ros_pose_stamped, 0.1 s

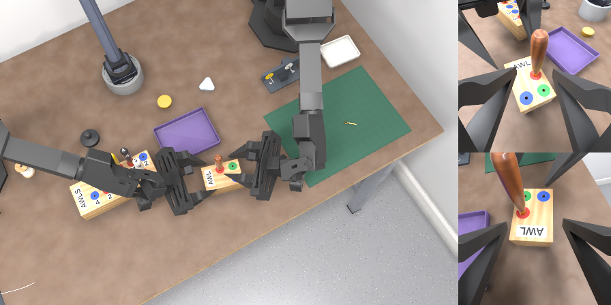R 377 50 70, 11 74 -67, 99 -15 -1, 66. L 389 113 93, -55 -62 -56, -75 66 0, 43. Camera 736 -41 1142, -34 15 -93, 49 87 -4
right_pose: {position: {x: 0.3769, y: 0.0497, z: 0.0695}, orientation: {x: -0.695, y: -0.592, z: -0.307, w: 0.269}}
right_gripper: {position: 0.0660}
left_pose: {position: {x: 0.3889, y: 0.1126, z: 0.0929}, orientation: {x: 0.362, y: -0.805, z: 0.194, w: 0.428}}
left_gripper: {position: 0.0426}

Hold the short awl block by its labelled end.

right_pose: {position: {x: 0.3787, y: 0.0516, z: 0.0614}, orientation: {x: -0.696, y: -0.591, z: -0.307, w: 0.269}}
left_pose: {position: {x: 0.3864, y: 0.1102, z: 0.0899}, orientation: {x: 0.361, y: -0.806, z: 0.194, w: 0.427}}
left_gripper: {position: 0.0428}
